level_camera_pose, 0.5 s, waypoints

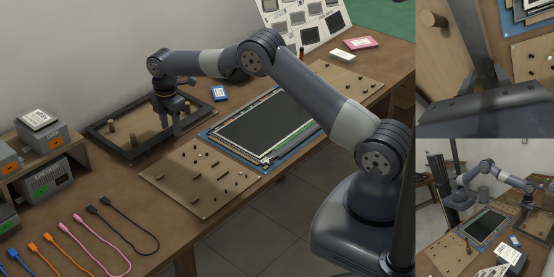R -182 984 1358, 0 100 0, 70 0 -72, 45. Camera 1816, -4 60 80, 100 7 0
R455746590500600500570500428045

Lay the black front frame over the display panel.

R455746590500600500570500428031
